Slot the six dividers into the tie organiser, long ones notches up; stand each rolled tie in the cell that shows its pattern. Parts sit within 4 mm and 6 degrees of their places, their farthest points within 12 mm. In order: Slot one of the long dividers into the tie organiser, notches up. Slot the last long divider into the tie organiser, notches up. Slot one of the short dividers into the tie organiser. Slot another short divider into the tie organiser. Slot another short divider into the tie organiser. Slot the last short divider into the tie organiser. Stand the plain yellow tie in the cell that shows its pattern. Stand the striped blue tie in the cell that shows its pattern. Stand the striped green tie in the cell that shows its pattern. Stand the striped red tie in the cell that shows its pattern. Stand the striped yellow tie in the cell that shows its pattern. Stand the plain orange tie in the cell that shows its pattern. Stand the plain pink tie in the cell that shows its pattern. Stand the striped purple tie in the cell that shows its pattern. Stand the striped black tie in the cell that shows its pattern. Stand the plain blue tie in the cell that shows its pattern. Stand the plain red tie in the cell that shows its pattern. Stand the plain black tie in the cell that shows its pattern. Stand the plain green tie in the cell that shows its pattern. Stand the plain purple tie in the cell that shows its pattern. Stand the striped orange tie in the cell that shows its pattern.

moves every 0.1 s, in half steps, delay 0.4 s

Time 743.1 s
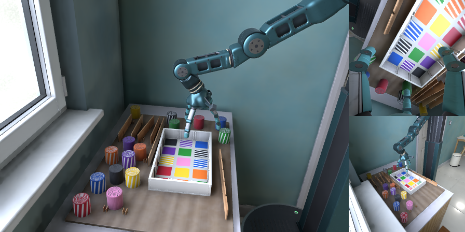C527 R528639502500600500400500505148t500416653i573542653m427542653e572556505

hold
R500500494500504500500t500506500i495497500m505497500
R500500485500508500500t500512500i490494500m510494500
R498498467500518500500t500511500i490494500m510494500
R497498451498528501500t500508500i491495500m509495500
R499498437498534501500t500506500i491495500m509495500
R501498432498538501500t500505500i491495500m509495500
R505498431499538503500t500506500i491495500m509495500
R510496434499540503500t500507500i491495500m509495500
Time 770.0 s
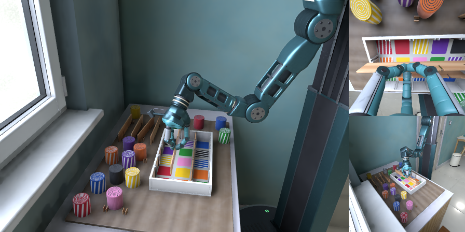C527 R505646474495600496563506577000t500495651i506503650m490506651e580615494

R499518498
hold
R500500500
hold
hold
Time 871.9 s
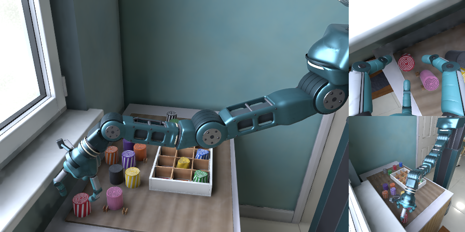C527 R434649419478597514587513547077t500454653i540523652m459524653e527602429

hold
R498534501t500503500i498499500m502499500
R496562501500502500500t500509500i493496500m507496500
R498552501t500512500i490494500m510494500
R497520499t500513500i490494500m510494500
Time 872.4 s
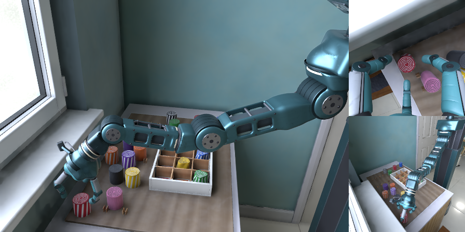C527 R434650419478597514587513547077t500454653i540523652m459524653e527604429

Rt500513500i489494500m511494500
Rt500506500i490494500m511494500
Rt500506500i495497500m505497500
Ri495497500m505497500
Rt500505498i495497498m505497498
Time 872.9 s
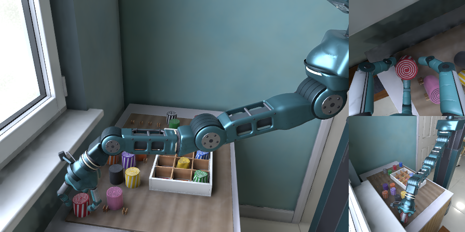C527 R434660419478597514588513546055t500466653i531518653m468518653e527603429

Rt500505498i494497498m506496498
Ri495497498m506497498
Rt500504499
hold
R500496500
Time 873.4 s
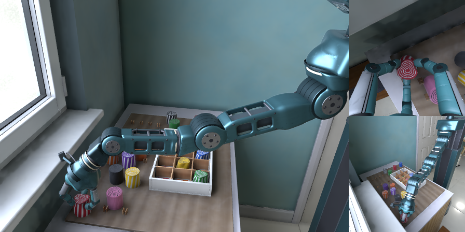C527 R434660419478597514588513546036t500475653i523513653m476514653e527603429

R500486500e500482500
R500474500e500468500
R500462500e500458500
R502456499e500458500
R500446500e500456500
R500442500t500501500i498499500m502499499e500458500
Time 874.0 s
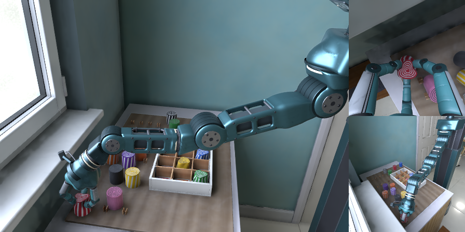C527 R434658419478597514588513546030t500478652i520512652m479512652e527602429

R500450500e500458500
R503456501i499499500e500458500
R500458500e500456500
R500458500e500456500
R500458500t500501500e500456500
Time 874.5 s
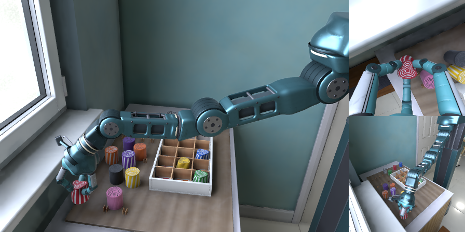C527 R434644419478597514588513546030t500478652i520512652m479512652e527591429

R500456500m501499500e500456500
R500458500i499500500e500458500
R500458500e500460500
R502460499e500460500
R500458500e500458500
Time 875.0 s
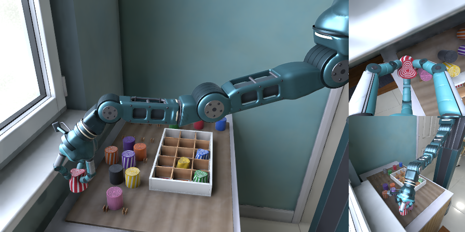C527 R434633419478597514588513546030t500477652i520512652m479512652e527580429

R500460500e500458500
R501458502e500458500
R501456502e500456500
R500456500e500456500
R500458500e500458500
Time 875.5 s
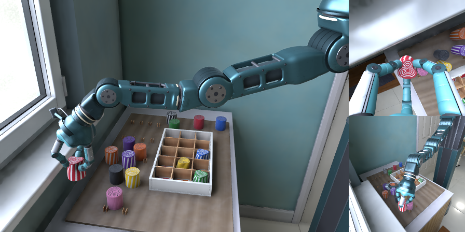C527 R434622419478597514588513546031t500478652i521512653m478513653e527569429

R502460499e500458500
R500460500e500456500
R500466500e500456500
R500474500e500462500
R500486500e500478500
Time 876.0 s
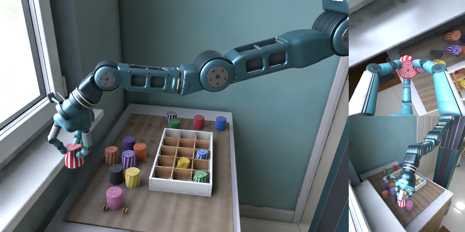C527 R434611419478597514588513546031t500478652i521512653m478513653e527557429

R500494500
hold
R500498500
hold
hold
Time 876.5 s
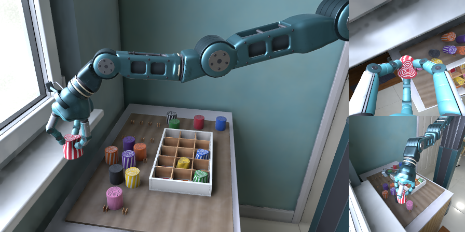C527 R434605419478597514588513546031t500478652i521512653m478513653e527548429

hold
R508502506500494500500
R521508512500488500500
R539520523500478500500
R555526533500470500500
R567532539500464500500
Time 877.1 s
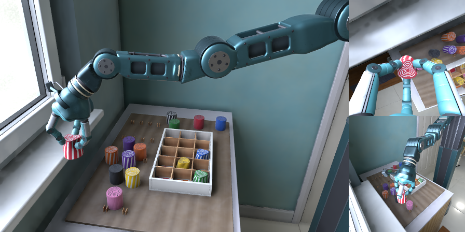C527 R434605419478597514588513546031t500478652i521512653m478512653e527548429

R570534541500460500500
R569538539500460500500
R569540539499460498500
R569542539499460498500
R568544541499460498500
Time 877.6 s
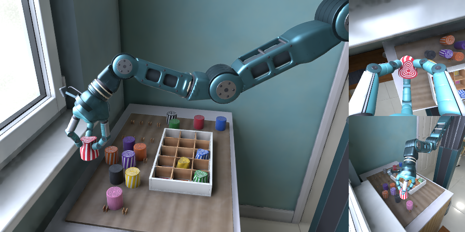C527 R445610425475596509576513564031t500478652i521512653m478512653e537571436

R568546541499460498500
R568546541500460500500
R569546539500460500500
R569546539501460497500
R567546539501460497500
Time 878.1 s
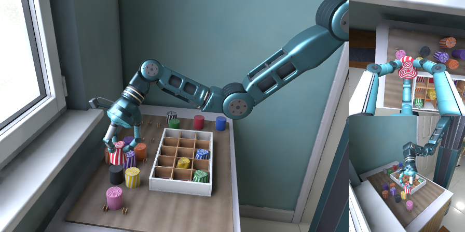C527 R463621435474596500548513587031t500478652i521512653m478512653e550586446

R567544539499460498500
R565542538499462498500
R560538535499466498500
R546530525500474500500
R530520515500484500500
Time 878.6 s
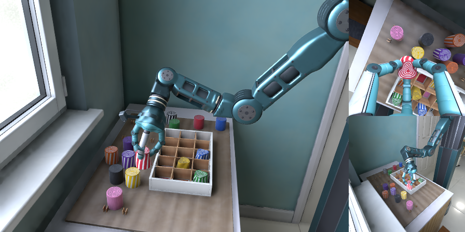C527 R481633446475597491514513598031t500478652i521512653m478512653e560594453

R513508508501492497500
hold
hold
hold
hold
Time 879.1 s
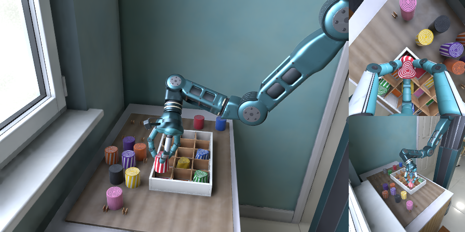C527 R495642453478596484487513598031t500478652i521512653m478512653e567597457

R497508499
R495520497
R497538497
R497550499
R500554500
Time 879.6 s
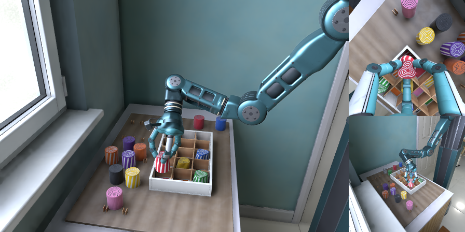C527 R495642453480597484486513598031t500478652i521512653m478512653e566597457

R500548500
R502536499
R500522500
R500510500
hold
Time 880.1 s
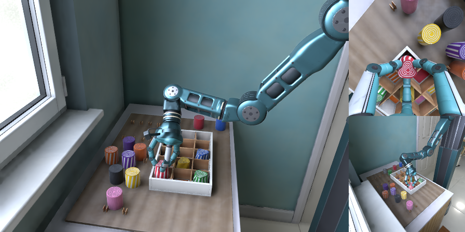C527 R495652453480597484486513598031t500478652i521512653m478512653e566597457

hold
R500500500t500498500i501501500m499500500
R500498500t500489501i509505501m492505501
R500492500t500480500i517510500m484509500
R500488500t500478500i519511500m482510500
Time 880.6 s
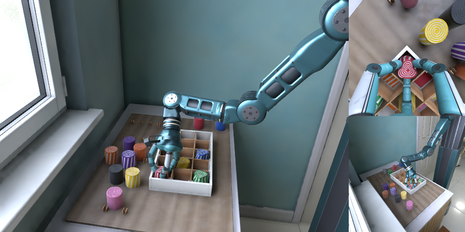C527 R495658453480597484486513598031t500478652i521512653m479512653e565596457

R500482500t500480500i517510499m484509499
R500470500t500493500i508505500m485508500
R498444501500502500500i502501500m488507499
R490420503502506499500t500501500m489506499
R473412500504516494500m498501500
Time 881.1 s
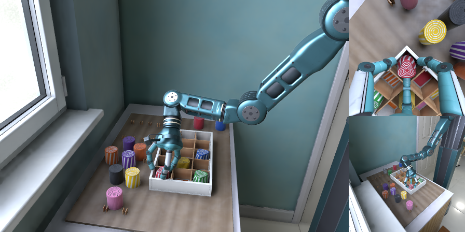C527 R495656453480597484486513598060t500460653i534520653m469518652e566597457

R455420498507526489500m504498501
R442438496508532485500m505497501
R440454496508534485500
R441464498506534486500m502499500
R443468499506532486500
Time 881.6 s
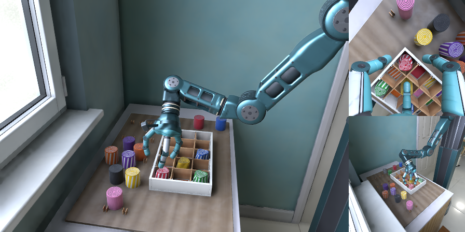C527 R492641453480597487492512599082t500453652i541524653m454527652e564595457

R448470500504530486500
R451474499504528486500
R464482499503522491500
R477486499501514496500
R489494499
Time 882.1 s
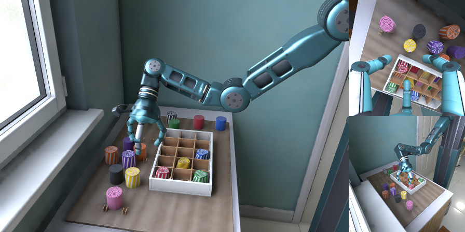C527 R477628453492600497522504597078t500453652i541524653m459524652e549584456

R496496501500502500500
hold
hold
hold
R500508500e502510499
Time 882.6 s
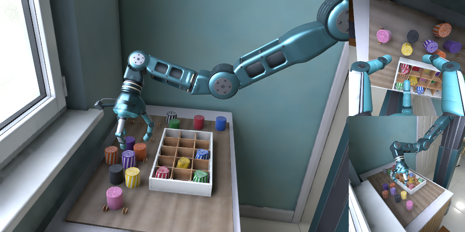C527 R469624453500600500539500592078t500453652i541524653m459524652e540574456

R500522500e502524499
R502536499e502538499
R500548500e502544499
R500556500e502546499
R500552500e500544500
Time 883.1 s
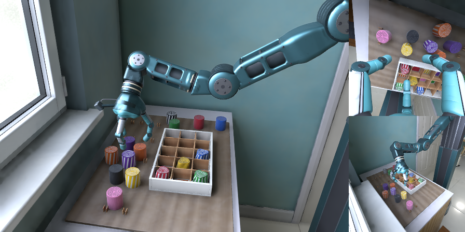C527 R469625453500600500539500592078t500453652i541524653m459524652e540574456

R500544500e500542500
R500540500e500542500
R500540500e500542500
R500540500e500542500
R500542500e500542500
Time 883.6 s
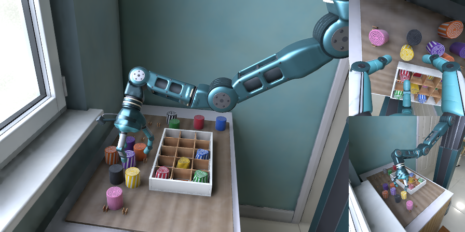C527 R469638453500600500539500592078t500453652i541524653m459524652e541585456

R500540500e500542500
R500538500e500542500
R500528500e500542500
R500516500e500526500
R500504500
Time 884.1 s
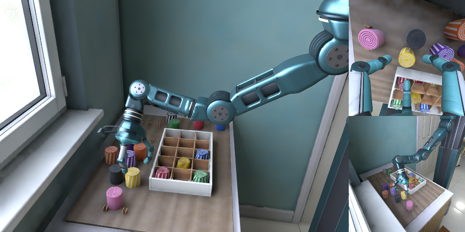C527 R469649453500600500539500592078t500453652i541524653m459524652e541596456

hold
hold
hold
R498520501t500501500i499499500
R498534501t500507500i494497500m506497500
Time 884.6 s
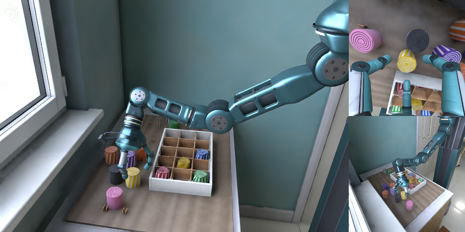C527 R469654453500600500539500592078t500453652i541524653m459524652e540604456

R498528501t500512500i490494500m510494500
R499512498t500512500i489494500m510494500
Rt500512500i489494500m510494500
R500502500t500512500i489494500m510494500
Rt500501499i498499499m502499499
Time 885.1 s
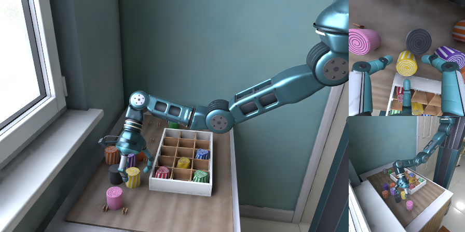C527 R469658453500600500539500592071t500457652i538522653m462522652e540604456

Rt500504499i494497498m505497498
Rt500504499i494497498m505497498
hold
hold
hold
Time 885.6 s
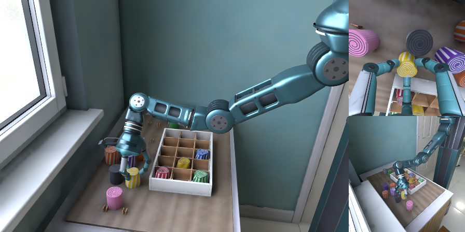C527 R469659453500600500539500592043t500471652i526515652m473515652e540604456

R502484499
R502464499
R500434500
R503412503500502500500m502499500
R519410521500510500500t500502500
R537424543499518498500m502499500
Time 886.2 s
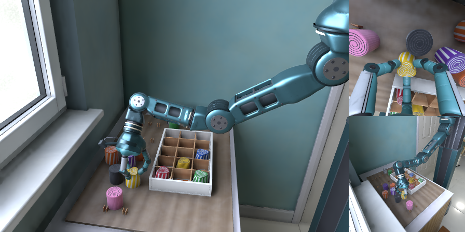C527 R469658453500600500539500592035t500475652i522512651m477513651e540604456

R559454565499528498500m503499499
R572484580499534498500t500502499i497498499
R578508586499538498500
R576516585501538497500t500502499
R572522580502536499500
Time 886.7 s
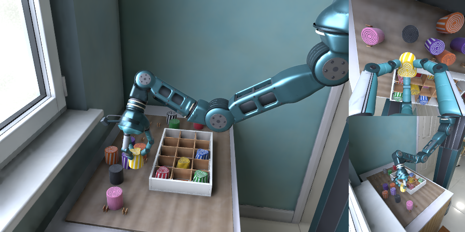C527 R473638457499600500545500589034t500475652i521512651m478513652e541604458

R565522571500532500500
R549518554500524500500i498499500
R530510534501514497500m502499500
R514504517501506497500
hold
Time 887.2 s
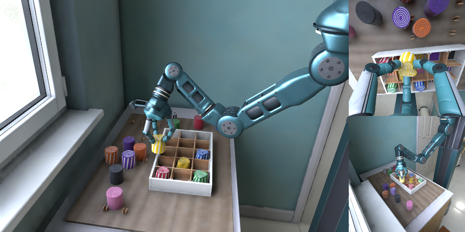C527 R492639478500600500571500570032t500476652i520512651m478513651e555616467

Rm502499499
hold
R500502500
R501510502t500502500m502499500
R499520503
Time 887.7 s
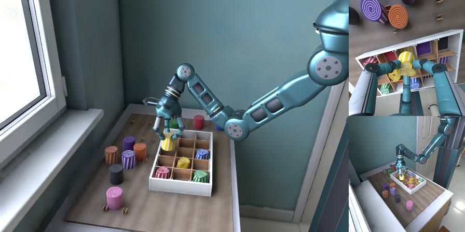C527 R500641487500600500579500561031t500476652i520512652m479512652e561620469

R498538501i498499499
R500552500t500503499i497498499m503498499
R502556499
R500548500
R500536500
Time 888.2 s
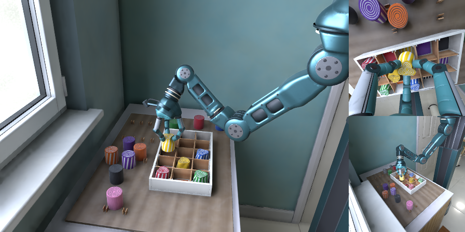C527 R500643487501600500579500561031t500477652i520512652m479512652e562620469

R500522500
R500510500
hold
hold
hold
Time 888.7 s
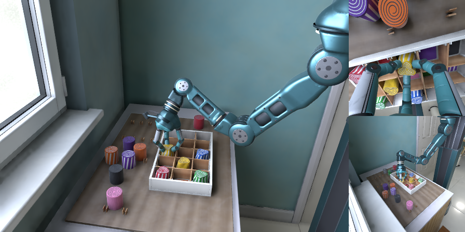C527 R500656487501600500579500561029t500478652i519511652m480512652e565624467

R500498500t500499500i500500499m499500500
R500496500t500490501i509505501m492505501
R500492500t500480501i518510501m483510501
R500488500t500479501i519511501m482510501
R500480500t500486500i514508500m486508500
R494472500501502502500t500490500m493504500
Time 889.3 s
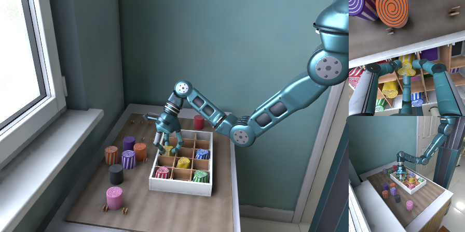C527 R500657487500600500579500561031t500476652i520512651m479512652e566624467

R474464504501510502500t500497500
R450466508501518504500
R427482513504528505500
R414504515504532507500
R413518516504532507500
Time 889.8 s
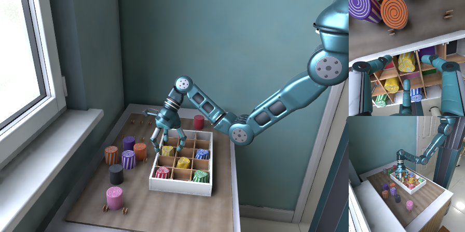C527 R499652487500600500580500560077t500453653i540523652m460523653e565623467

R423522514504528507500
R443518512504522507500
R465512507504514505500
R482506504
R494502502501502502500
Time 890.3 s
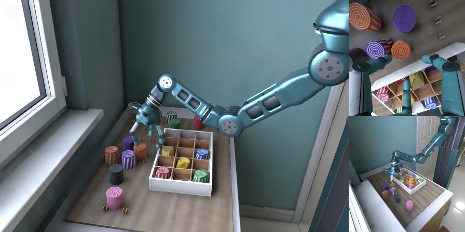C527 R479651491496600503593502538078t500453653i541524652m459523653e555615468

hold
hold
R500522500t500506500i495497500m505497500
R500540500t500512500i490494500m510494500
R502534499t500513500i490494500m511494500
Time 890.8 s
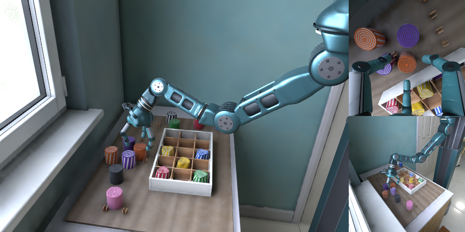C527 R472653492494600505595504530078t500453653i541524652m459523653e551611468

R500514500t500513500i490494500m511494500
R500504500t500512500i490494500m511494500
Rt500506500i491495500m505497500
Rt500505499i495497500m505497499
Ri499499499m502499499
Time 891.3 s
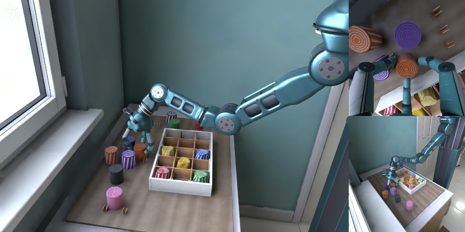C527 R472659492494600505595504530055t500465653i532518652m469518653e552613467

Rt500506498i496498498m506496498
hold
hold
hold
R500486500i497498499
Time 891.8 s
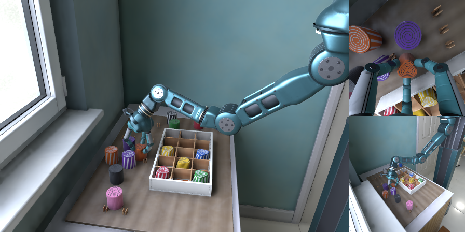C527 R472659492494600506595504530038t500474653i524514652m476514653e552613467

R500468500m503498499
R500440500
R504418499
R520412489500502500500
R544420480500504500500
R571448467500506500500
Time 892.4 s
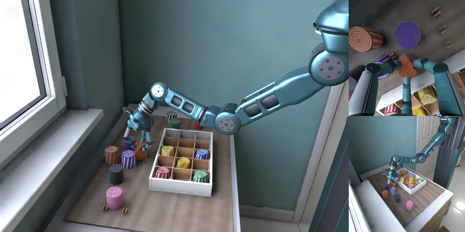C527 R472656492494600506595504530032t500477652i522513652m479512652e551612467

R590474458499508498500
R599496455499508498500
R599504455499508498500
R599510455499508498500t500502500
R598514454499508498500
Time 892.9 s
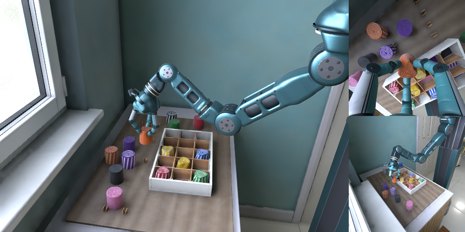C527 R480637489493600506596506527031t500477652i522512651m480512652e553614466

R600516453499508498500
R598518454499508496500t500502499i497498499m503498499
R593518457499508496500
R584516460499508498500
R564512471i498499500
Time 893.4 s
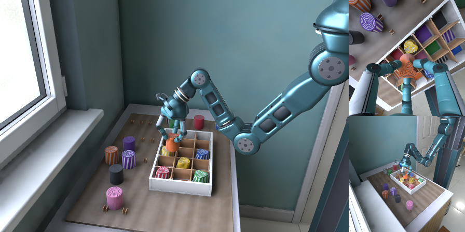C527 R506637477493600507598506520031t500478652i521512651m480512652e569628458

R540508481499502498500m502499499
R518504492499502498500
Rt500501500i499499500
Rm501500500
R500500500i499500500
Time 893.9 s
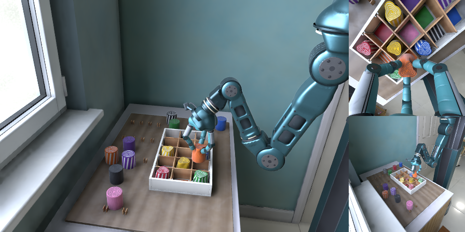C527 R528641467494600507599505514029t500478652i521512651m480511652e587637450

R500502500t500501500
R500510500
R499520503m501500500
R499538503
R500552500
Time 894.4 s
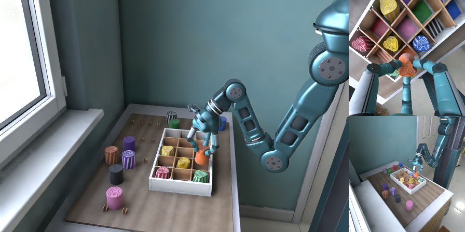C527 R531641466495600507599505513030t500478652i521512652m480512652e589637449

R500554500
R500548500
R500536500i499500500
R500524500
R500510500
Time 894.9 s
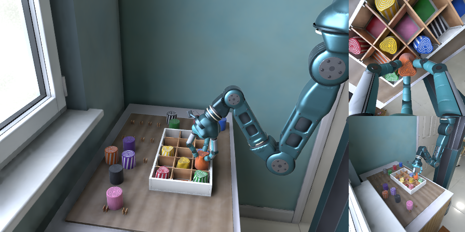C527 R531649466495600507599504513031t500478652i521512652m479512653e595638447

hold
hold
R500498500m501500500
R500496500t500494500i504502500m496502500
R500492500t500484501i512507500m487508500
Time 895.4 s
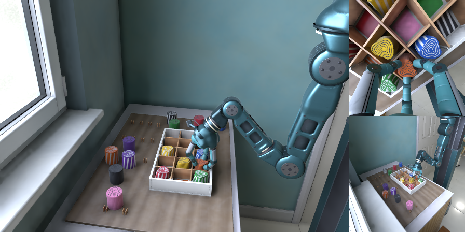C527 R531657466495600507599504513031t500478652i522513653m479512653e601639444

R500488500t500478500i517510500m482510500
R500478500t500482500i515508500m485509500
R495466497m489506500
R472454486500496500500
R444454470499492498500m498501500
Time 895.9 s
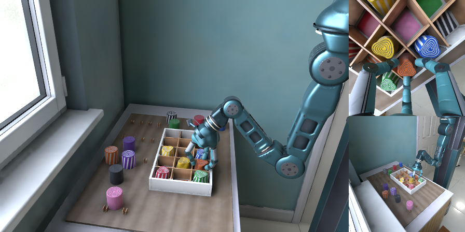C527 R531656466495600507599505513050t500467653i529517653m472516653e600639445

R419468457497488497500
R404486451497488497500
R399498447497486499500
R401504446497486499500
R401508446497486499500
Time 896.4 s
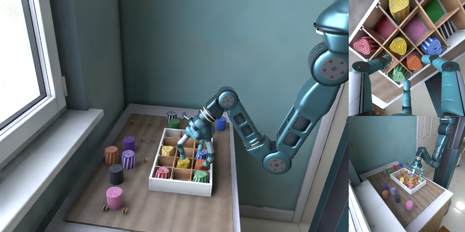C527 R523646462495600506599504517077t500453653i540523653m459523653e590637447

R399512447497486499500
R397516447496486499500
R399518448496486499500
R399518448498486501500
R401520448498488501500
